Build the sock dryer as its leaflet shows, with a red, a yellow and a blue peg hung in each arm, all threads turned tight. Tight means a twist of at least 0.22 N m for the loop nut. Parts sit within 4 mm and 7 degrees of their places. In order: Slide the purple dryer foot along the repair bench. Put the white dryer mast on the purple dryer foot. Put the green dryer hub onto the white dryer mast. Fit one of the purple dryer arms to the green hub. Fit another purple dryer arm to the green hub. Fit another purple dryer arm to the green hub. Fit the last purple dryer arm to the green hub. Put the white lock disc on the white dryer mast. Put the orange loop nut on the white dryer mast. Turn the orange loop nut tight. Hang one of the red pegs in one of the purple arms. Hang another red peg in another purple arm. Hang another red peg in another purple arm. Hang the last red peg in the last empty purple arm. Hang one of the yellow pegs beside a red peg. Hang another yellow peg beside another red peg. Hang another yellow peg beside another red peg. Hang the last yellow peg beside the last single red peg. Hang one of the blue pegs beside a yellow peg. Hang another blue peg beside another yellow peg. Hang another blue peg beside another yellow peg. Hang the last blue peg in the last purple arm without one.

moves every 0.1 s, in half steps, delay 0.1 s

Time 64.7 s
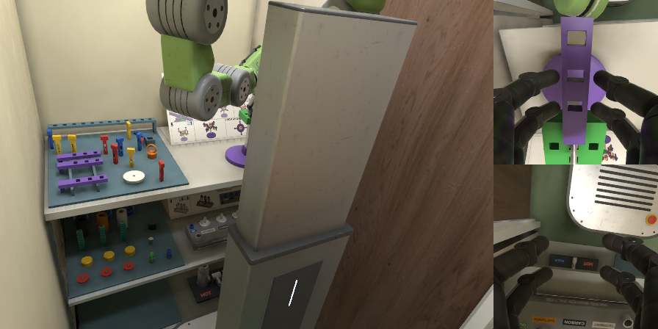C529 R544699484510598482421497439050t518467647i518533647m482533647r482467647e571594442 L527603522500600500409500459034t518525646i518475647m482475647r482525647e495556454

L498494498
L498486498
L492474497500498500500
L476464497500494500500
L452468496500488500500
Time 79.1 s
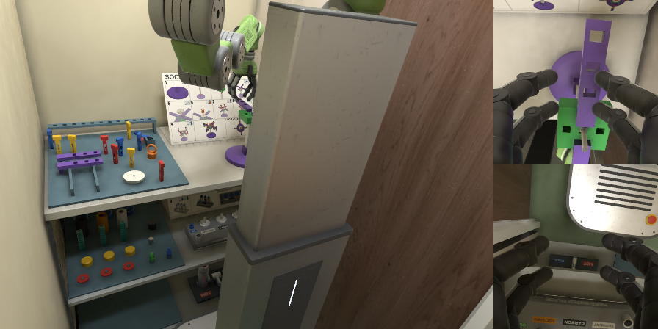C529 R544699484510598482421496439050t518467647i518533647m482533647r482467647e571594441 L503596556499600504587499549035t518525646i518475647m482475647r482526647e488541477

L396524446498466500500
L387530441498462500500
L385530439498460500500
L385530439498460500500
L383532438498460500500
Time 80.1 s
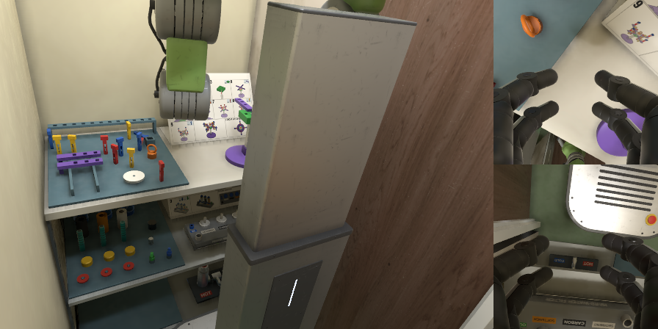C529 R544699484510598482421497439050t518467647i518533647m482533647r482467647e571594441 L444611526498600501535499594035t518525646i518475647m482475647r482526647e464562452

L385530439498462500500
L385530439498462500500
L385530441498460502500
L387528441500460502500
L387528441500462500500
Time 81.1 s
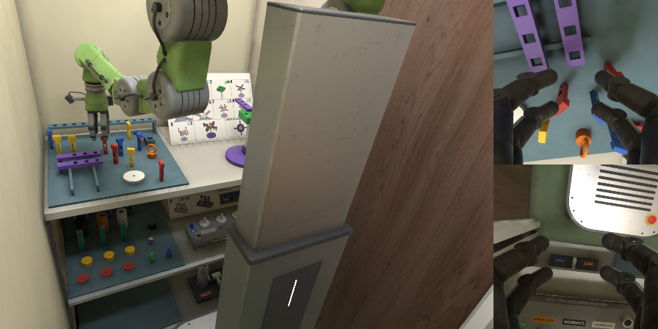C529 R544699484510598482421497439050t518467647i518533647m482533647r482467647e571594441 L383627496501600500465500594035t518525646i518475647m482475647r482526647e439567443

L430538463500476502500
L453546474500484502500
L475540487502490502500
L493528495
L500514500
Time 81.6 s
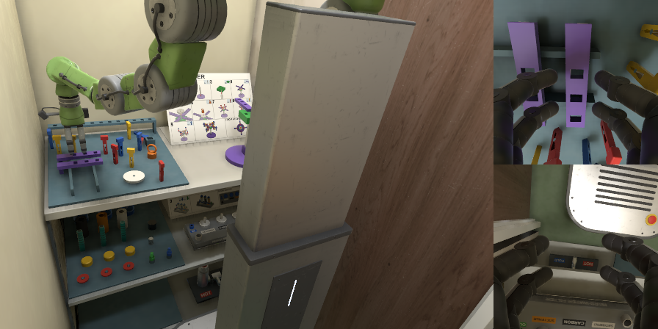C529 R543699484510598482421497439050t518467647i518533647m482533647r482467647e571594441 L371637490501600500452500588035t518525646i518475647m482475647r482526647e432567443

hold
L504500501
hold
hold
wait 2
L504498501
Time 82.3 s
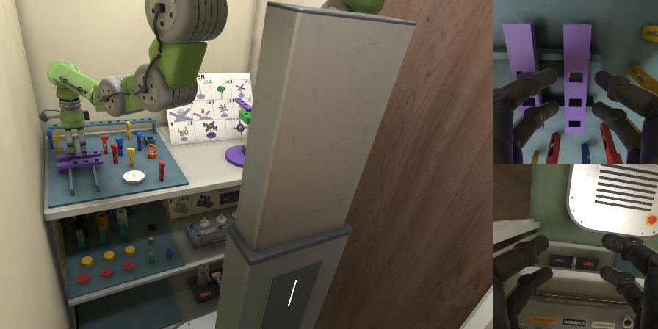C529 R544699484510598482421497439050t518467647i518533647m482533647r482467647e571594441 L372638490500600500453500588035t518525646i518475647m482475647r482526647e432568443

hold
L504496501
hold
L502498500
L502500500
L504512501
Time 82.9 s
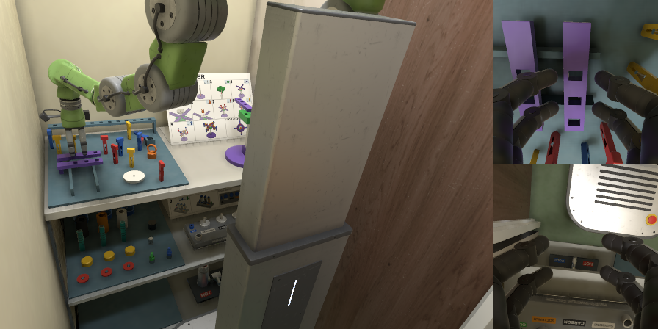C529 R544699484510598482421497439050t518467647i518533647m482533647r482467647e571594441 L372638491500600500453500588035t518525646i518475647m482475647r482526647e432568443

L504526501
L504526501
L502518500
hold
L502502498
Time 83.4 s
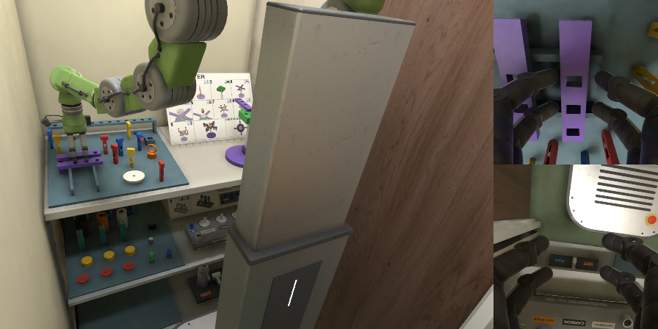C529 R544699484510598482421497439050t518467647i518533647m482533647r482467647e571594441 L372643491500600500453500588035t518525646i518475647m482475647r482526647e432569443

hold
hold
Lt500499500i500502500m500502500r500497500
Lt500493500i500505500m500505500r500494500
Lt500491500
Lt500496500i500505500m500505500r500494500
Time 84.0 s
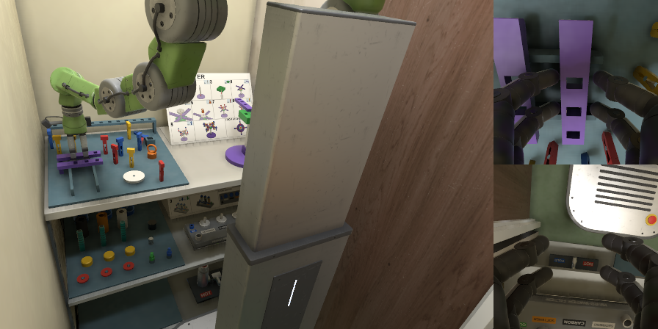C529 R544699484510598482421497439050t518467647i518533647m482533647r482467647e571594441 L372644491500600500453500588026t518520646i518478647m482478647r482521647e432569443

Lt500496500i500505500m500505500r500495500
Lt500499500i500501500m500501500r500499500
Lt500489497i500514495m500514495r500486495
Lt500480491i500527487m500527487r500472486
L502498498t500476488i500533483m500533483r500467482
L502490498t500479490i500530486m500529486r500471486
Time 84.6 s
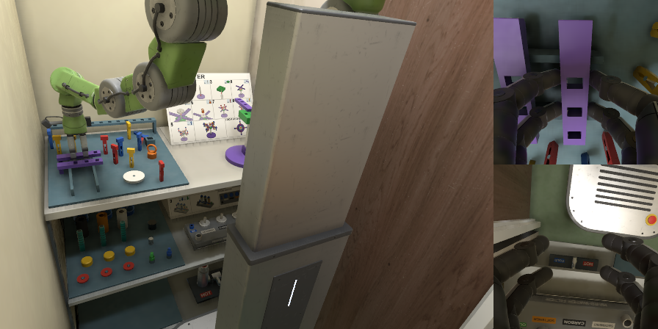C529 R544699484510598482421497439050t518467647i518533647m482533647r482467647e571594441 L372644491500600500453500588020t518517646i518481646m482481646r482517646e432569443

L502480498t500481491i500529487m500528487r500473487
L504460501
L508442501
L521424507
Re500498502 L541414513e522476501
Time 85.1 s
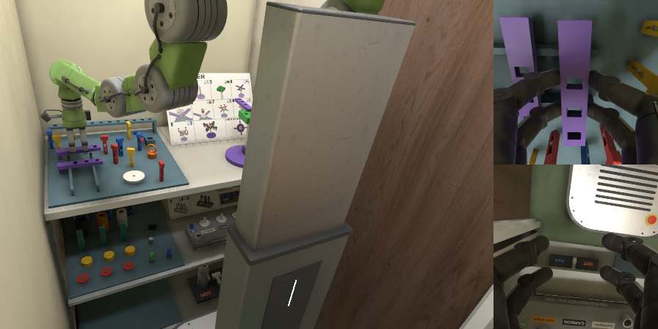C529 R543699484510598482421497439050t518467647i518533647m482533647r482467647e571594441 L373635491500600501453499588020t518516646i518481646m482481646r482517646e434568442

L568416523498502500500
L591428530
L610444536
L620456542500502498500
L624466542
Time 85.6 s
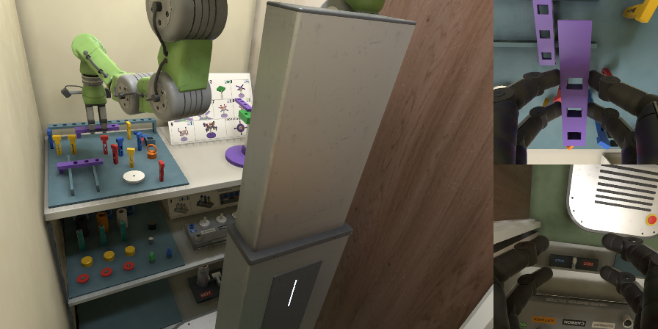C529 R544699484510598482421497439050t518467647i518533647m482533647r482467647e571594441 L394616499499600501454499589020t518516646i518481646m482481646r482517646e448565441

L624468542
L624470542500500498500
L624470542500502498500
L624470542
L624468542500502498500
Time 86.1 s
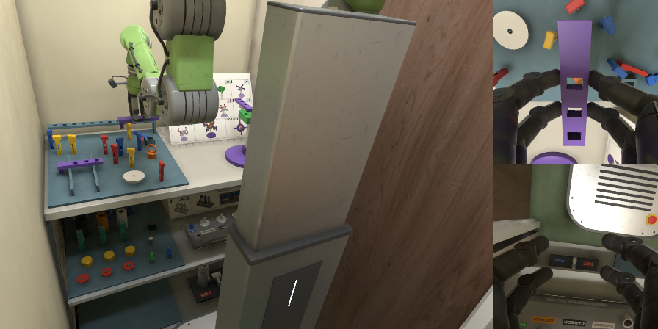C529 R544699484510598482421497439050t518467647i518533647m482533647r482467647e571594441 L426608510499600501455498589020t518516646i518481646m482481646r482517646e460565442

L626468542
L626470540
L624468542502502500500
L622470542e538476531
L622470540e540470533
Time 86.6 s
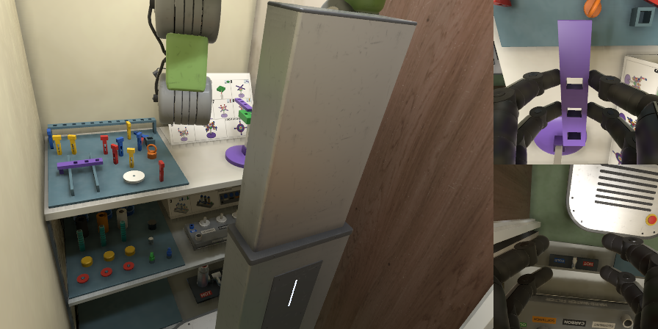C529 R544699484510598482421497439050t518467647i518533647m482533647r482467647e571594442 L458600521498600502456497590020t518516646i518481646m482481646r482517646e471561448

Re500502500 L622468540
L622470540502502498500
L622468540e547468544
L622466540502502498500r500474488e550460547
L622468540e554462551
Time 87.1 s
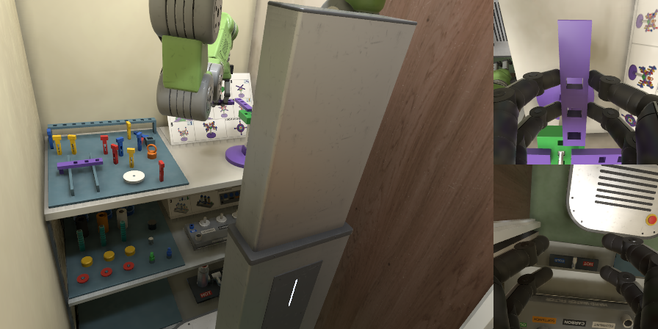C529 R544699484510598482421497439050t518467647i518533647m482533647r482467647e570593442 L490592532498600502457497590020t518516646i518481646m482481646r482517646e483552459

L620470540502502498500e558466550
L622466542
L618466541
L616468539504502499500
L601476533
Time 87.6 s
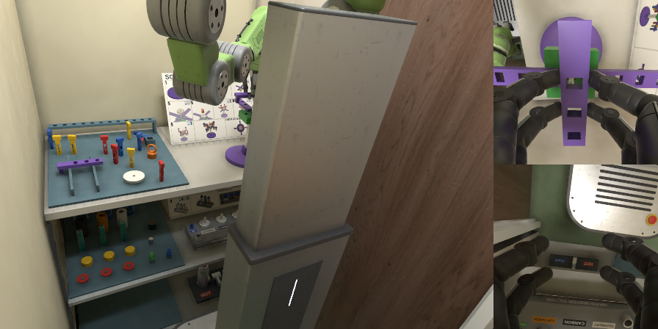C529 R544699484510598482421497439050t518467647i518533647m482533647r482467647e571594442 L522585543498600502458497591020t518516646i518481646m482481646r482517646e499541473

L582486525
L554504517
L531524510
L512542504
L502548500
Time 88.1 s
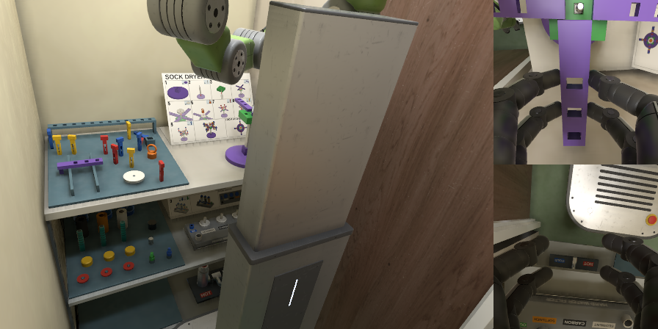C529 R544699484510598482421497439050t518467647i518533647m482533647r482467647e571594442 L539586549498600503459496591020t518516646i518481646m482481646r482517646e507538478

L498540498
L498526498
L498512498
hold
hold
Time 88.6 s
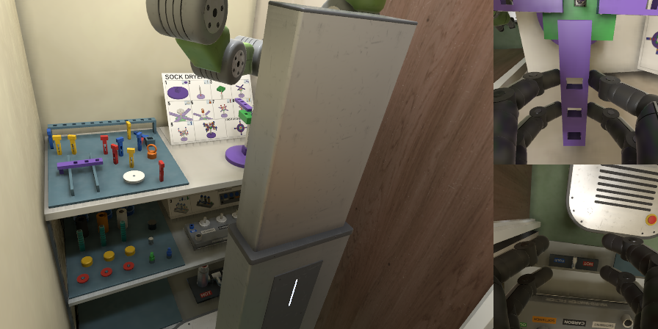C529 R544699484510598482421497439050t518467647i518533647m482533647r482467647e571594442 L539594549499600504459496591020t518516646i518481646m482481646r482517646e507541477

hold
hold
L497498496
L495498493
hold
hold
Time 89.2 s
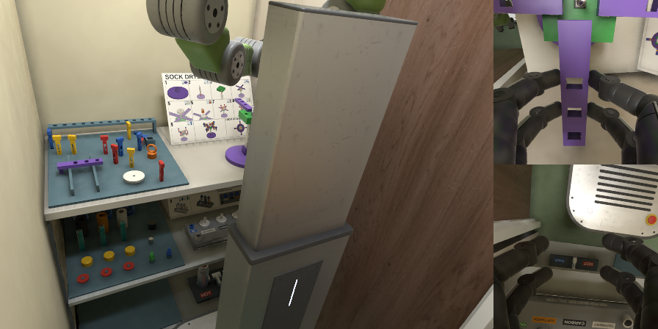C529 R544699484510598482421497439050t518467647i518533647m482533647r482467647e571594442 L539594549499600504459496591020t518516646i518481646m482481646r482517646e507542477

hold
L498508502498502502500
L497518506496504501500
L498520504496502499500
L498516500498500500500
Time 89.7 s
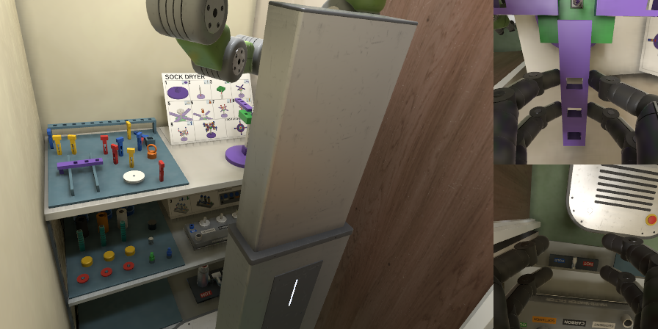C529 R544699484510598482421497439050t518467647i518533647m482533647r482467647e571594442 L538597550498600501460498592020t518516646i518481646m482481646r482517646e507540479

L496512498
L499510496
L499508496
hold
hold
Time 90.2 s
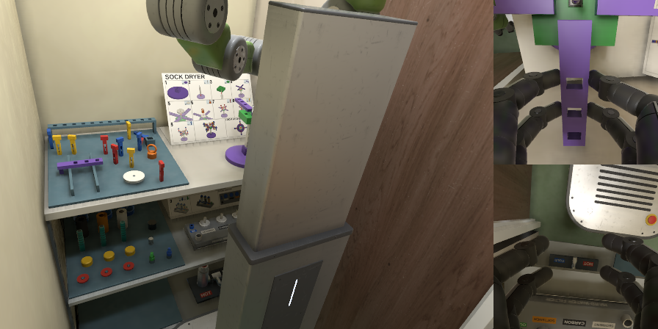C529 R544699484510598482421497439050t518467647i518533647m482533647r482467647e571594442 L538600550498600501460498592020t518516646i518481646m482481646r482517646e507541479

hold
L499508496
L499516496
L499516496
L498510498
hold
